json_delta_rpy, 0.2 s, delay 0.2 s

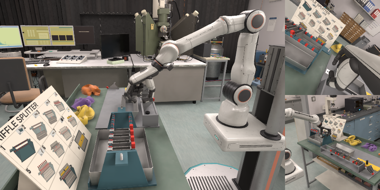R 595 79 152, 4 1 -100, 100 4 4, 13, tips 24 42 154, 24 91 156, 9 62 105, -14 57 94, -30 56 85. Base. Camera 610 928 509, -3 -94 -35, -100 3 1

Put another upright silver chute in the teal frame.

{"arm": {"position": {"x": -7.7, "y": -48.3, "z": -2.5}, "grip": 0.09}}
